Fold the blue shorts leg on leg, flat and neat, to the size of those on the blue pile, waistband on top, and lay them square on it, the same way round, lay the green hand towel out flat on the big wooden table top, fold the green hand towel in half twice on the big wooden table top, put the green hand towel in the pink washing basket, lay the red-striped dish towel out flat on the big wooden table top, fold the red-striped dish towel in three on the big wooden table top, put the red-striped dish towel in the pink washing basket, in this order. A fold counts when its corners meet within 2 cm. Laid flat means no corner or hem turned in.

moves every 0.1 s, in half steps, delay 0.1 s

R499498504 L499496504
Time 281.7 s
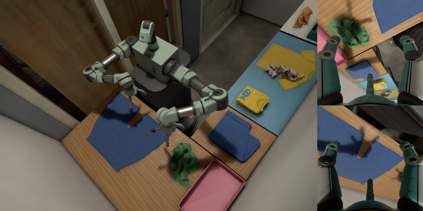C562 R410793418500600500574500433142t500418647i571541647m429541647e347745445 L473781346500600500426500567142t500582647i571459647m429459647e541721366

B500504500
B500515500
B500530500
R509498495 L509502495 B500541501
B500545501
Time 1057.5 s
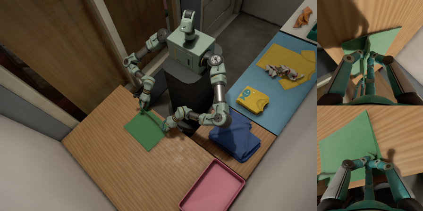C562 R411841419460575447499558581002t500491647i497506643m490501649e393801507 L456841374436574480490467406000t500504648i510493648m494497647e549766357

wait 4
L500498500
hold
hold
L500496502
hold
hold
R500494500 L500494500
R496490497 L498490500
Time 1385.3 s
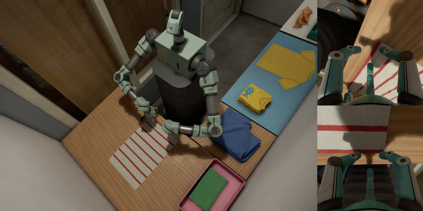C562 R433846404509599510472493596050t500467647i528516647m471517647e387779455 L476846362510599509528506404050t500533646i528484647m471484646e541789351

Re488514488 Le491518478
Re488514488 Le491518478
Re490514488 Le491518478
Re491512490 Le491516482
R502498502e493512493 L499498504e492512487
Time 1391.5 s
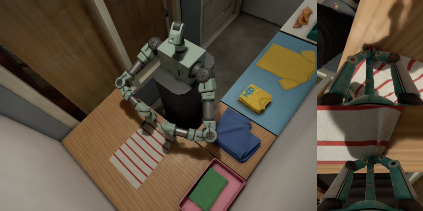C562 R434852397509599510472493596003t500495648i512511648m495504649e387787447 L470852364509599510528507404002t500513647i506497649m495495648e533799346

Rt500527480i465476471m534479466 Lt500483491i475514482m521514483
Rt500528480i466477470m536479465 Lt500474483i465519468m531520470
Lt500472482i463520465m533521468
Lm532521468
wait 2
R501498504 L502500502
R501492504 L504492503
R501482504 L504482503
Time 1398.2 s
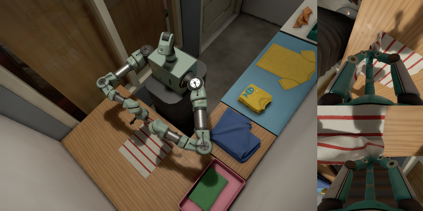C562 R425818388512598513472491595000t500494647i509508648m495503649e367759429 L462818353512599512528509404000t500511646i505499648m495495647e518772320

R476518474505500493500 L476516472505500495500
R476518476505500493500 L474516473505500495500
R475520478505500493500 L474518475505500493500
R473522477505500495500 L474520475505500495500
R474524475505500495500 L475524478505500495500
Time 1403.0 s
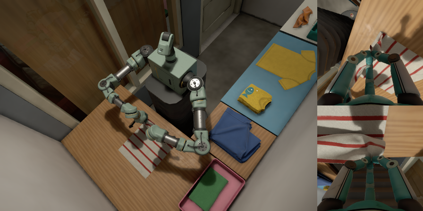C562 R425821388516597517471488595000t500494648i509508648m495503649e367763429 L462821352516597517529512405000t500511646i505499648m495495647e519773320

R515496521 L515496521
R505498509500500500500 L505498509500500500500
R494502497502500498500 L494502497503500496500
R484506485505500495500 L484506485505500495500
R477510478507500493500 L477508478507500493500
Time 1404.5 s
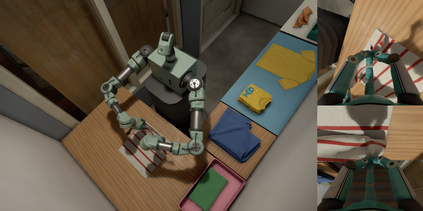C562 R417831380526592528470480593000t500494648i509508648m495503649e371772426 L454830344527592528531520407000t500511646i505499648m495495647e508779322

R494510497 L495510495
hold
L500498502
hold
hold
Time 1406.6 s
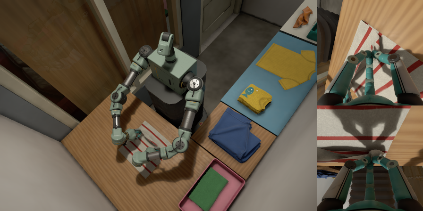C562 R407845369540582541466471590000t500494648i509508647m495503649e387781414 L444845334540582542534529411000t500511646i505499648m495495647e487784329

R500502502
hold
hold
hold
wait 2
R501496506e511510494
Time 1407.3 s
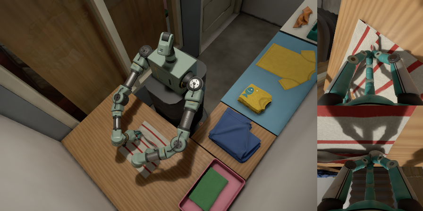C562 R407846369541581542466471589000t500494648i509508647m495503649e388782413 L444846333541581542535529411000t500511646i505499648m495495647e486784329

Re509510495
R501498508502500500500
hold
hold
hold
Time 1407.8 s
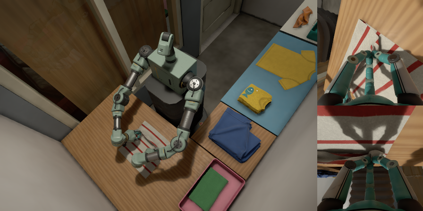C562 R407846369541581542466470589000t500494648i509508647m495503649e389783413 L444846333541581542535529411000t500511646i505499648m495495647e486784329

hold
R499496504498500502500 L500496502500500502500
R498496502 L498496500
R494496499495500503500 L494496497497500504500
R494496497495500503500 L493496495495500503500
R492494497493500505500 L493496495495500505500
R492494497493500505500 L493496495495500505500
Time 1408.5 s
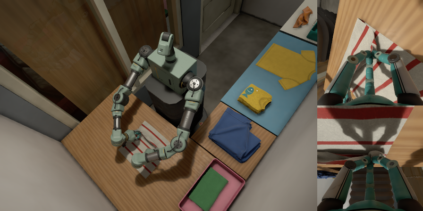C562 R406846368539583541466472590000t500494648i509508647m495503649e388783414 L443846332539582541534528410000t500511646i505499648m495495647e486784329

R490494496493500505500 L493494493495500505500
R492496497495500505500 L493494493495500505500
R494496497495500503500 L495494495495500505500
R496496499497500504500 L496496497
R498496502
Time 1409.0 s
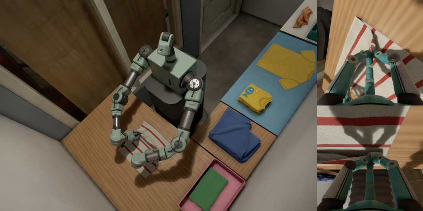C562 R404845366536585537467474591000t500494648i509508647m495503649e387782414 L441845330536585538533527409000t500511646i505499648m495495647e487784329

hold
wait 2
Rt500515492i483487489m520489486 Lt500487493i480510486m516511488
Rt500504495i492493493m509495492 Lt500496497i491503493m506505494
Rt500486499i508502498m490506497 Lt500511500i510492498m488495499
Rt500476499i518508499m478513498 Lt500521500i523485499m477489499
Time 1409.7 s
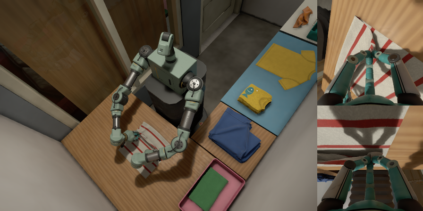C562 R403845366536586537467474591003t500491646i509508646m494502647e387782414 L441845330536585538533526409002t500513646i506498647m494495646e487784329

Ri521510500m475515499 Lt500522501i524484499m477488500
Rt500484500i515508501m482511501 Lt500513500i518489500
Rm492505500 Lt500504500i507496500m493496500
Rt500497500
hold
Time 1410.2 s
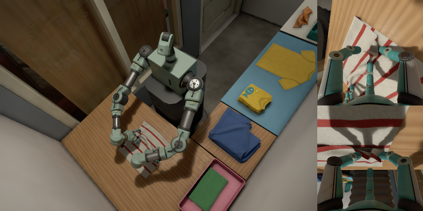C562 R403845366536586537467474591051t500467646i529517646m471516646e387782414 L441845330536585538533526409050t500533647i528484647m472484646e487784329

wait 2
R497496504498500502500 L502494500498502502500
R495494505 L503492496495502503500
R491490507495498503500 L503490492493500505500
R491486507493498505500 L503488492493500505500
R489484506490500509500 L502484490493500507500
R487482506490500509500 L502482490490500509500
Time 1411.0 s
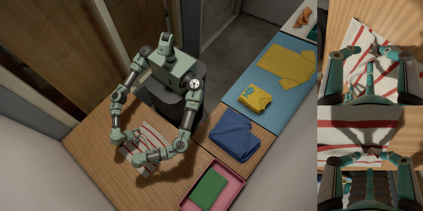C562 R402844366533588534468477592051t500467646i529517646m471516646e384781416 L442844328533588534532524408050t500533647i528484647m472484646e489783328

R487482506490500511500 L502482490490500511500
R487482504488500508500 L502482490488500510500
R489484504488500510500 L501482492490500511500
R487484504488500510500 L502482490490500511500
R489484504490500511500 L501484492490500511500
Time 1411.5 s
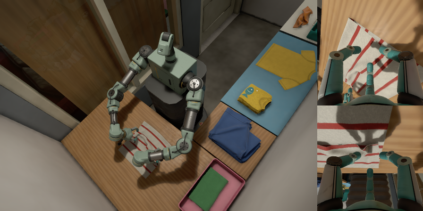C562 R398841366526593527469482593051t500467646i529517646m471516646e378779421 L442841325526593527530519406050t500533647i528484647m472484646e495782326

R491484503490500509500 L501484494490500511500
R493484503490500509500 L501486494490500509500
R493486503491500507500 L501486496491500507500
R495490503493500505500 L500490498493500505500
R495492503495500503500 L500492500495500505500
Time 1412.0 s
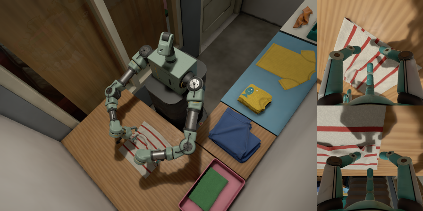C562 R397838366520596520470486594051t500467646i529517646m471516646e374778424 L441839323520596520529514405050t500533647i528484647m472484646e499782325

hold
hold
L499496504
hold
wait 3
B495500500
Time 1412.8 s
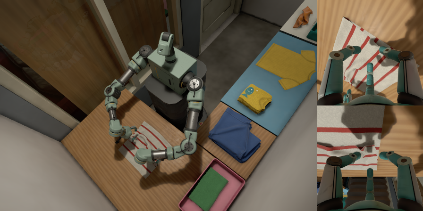C562 R396838366519596519470487595051t500467646i529517646m471516646e374778425 L441838322519596520529514405050t500533647i528484647m472484646e500782325

B482500500
B466500500
B453500500
B446500501
B447500501
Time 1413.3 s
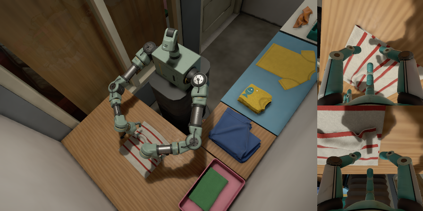C562 R409838379519596519470487595051t500467646i529517646m471516646e385777438 L454838336519596519529514405050t500533647i528484647m472484646e513782337

R498500500 B456500501
B471500500
hold
hold
hold
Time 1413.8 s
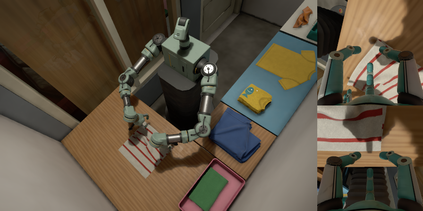C562 R417838388519596519470487594051t500467646i529517646m471516646e395778446 L462838345519596520529514405050t500533647i528484647m472484646e520782347

L502496502
hold
hold
hold
hold
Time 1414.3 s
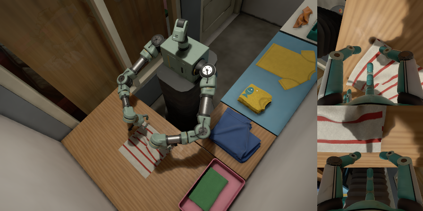C562 R418838388519596519470487595051t500467646i529517646m471516646e395778446 L463838345518596519529514405050t500533647i528484647m472484646e521782347

hold
hold
hold
hold
R504500501498500502500t500494500i505503500m495503500 L497500506498500502500t500506500i506497500m494497500
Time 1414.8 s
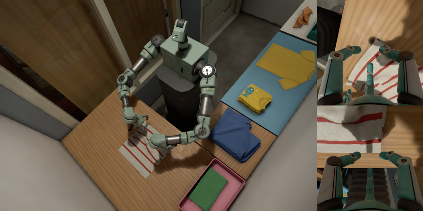C562 R417838388519596520470487594051t500467646i529517646m471516646e395778446 L462838344519596520529514405050t500533647i528484647m472484646e521782347

R507506495497500504500t500488500i510506500m490506500 L493506507497500504500t500512500i511494500m489494500
R510514489495500505500i509505500 L486512510495500505500i510494500
R513518486493502507500 L482516509493500507500
R510520488493502507500 L482520509491500507500
R510522488492502509500 L485522508491500507500
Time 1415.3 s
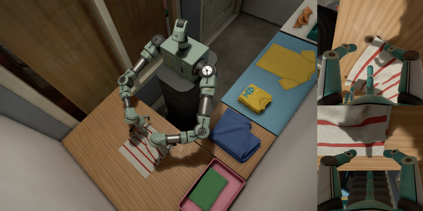C562 R419842385516597516471489595073t500455646i538522646m462522646e396780445 L459841345515598516528511405073t500545646i539478647m461478646e520785348

R508524491492500509500 L488524508493500507500
R505526495493500507500 L491524505493500507500
R503526496493500505500 L493526503495500505500
R498526498495500505500 L495528503495500505500
R500524500495500503500 L495524503
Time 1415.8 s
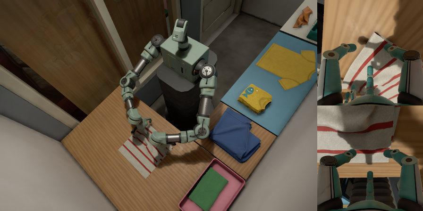C562 R420848383511599511472492596073t500455646i538522646m461522646e398784445 L457848346511599511528508404074t500545646i539478647m461478646e521790350

R500518502497500504500 L499518504495500503500
R500508502 L500508502
hold
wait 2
R501500504 L500498502
R501504504 L499502504
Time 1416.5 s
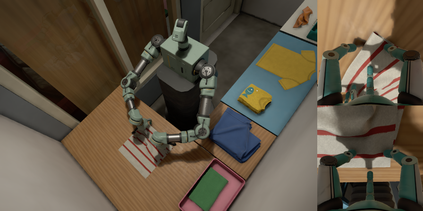C562 R420850383509599510472493596073t500455646i538522646m461522646e399786445 L457851346509599510528507404074t500545646i539478647m461478646e521793350

R501506504 L501506504
R501508504 L501508504
R501508504 L501508504
R501510504 L501510504
R501508504i501501501 L501508504
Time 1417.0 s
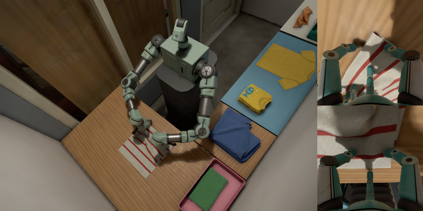C562 R420852383509599510472493596073t500455646i538522646m461522646e399787446 L457851346509599509528506404074t500545646i539478647m461478646e521793351

Lm500500501
R501506504500500498500
Lt500500501
hold
Ri502501502
hold
Rt500500501 Lm499500501
L503506505
R503506507 L505506507
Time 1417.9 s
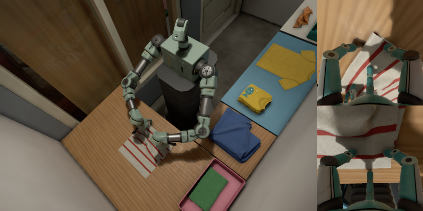C562 R420851383508599510472493596073t500455647i538522647m461522646e399787445 L457851346509599508528506404074t500545647i539478647m461477647e521794351

R507506509 L510506512
R510506514 L513506516
R513506516i502501501 L517506519
R515504519 L519506521
R515504519t500500499i500502501 L521504522m500499500
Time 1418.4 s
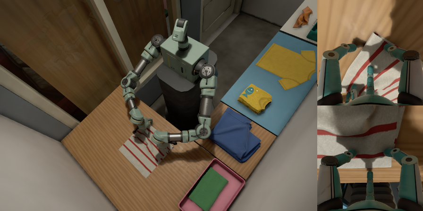C562 R421851384508599510472493596075t500455647i541521647m461522646e398787447 L459851348509599508528506404074t500545647i539478647m460478647e524794350

R515504519 L521504522
R513504516i499502501 L517506519
R511504516i498503501 L513506516m501499500
L512506512
R505506509i497502500
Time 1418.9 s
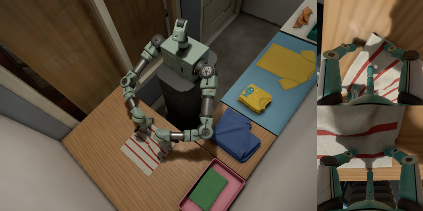C562 R424851387508599510472493596075t500455646i541523647m461522646e397787448 L462851351509599508528506404075t500545647i539478647m460478647e527794350

Lt500499500m502499500
hold
Ri498501500 L503504505
hold
Ri498501501 L503506505
B495500500
B483500500
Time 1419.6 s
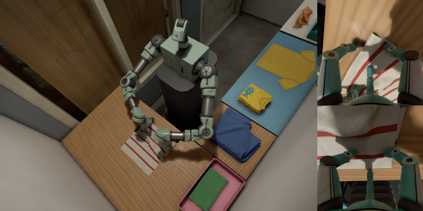C562 R424852387509599510472493596074t500455646i539523646m461522646e397787448 L462851351509599509528506404074t500545647i539478647m461477647e527793350

Ri498500501 Lm501500500 B466500500
B453500500
Rt500500501 B446500501
B446500501
B453500500
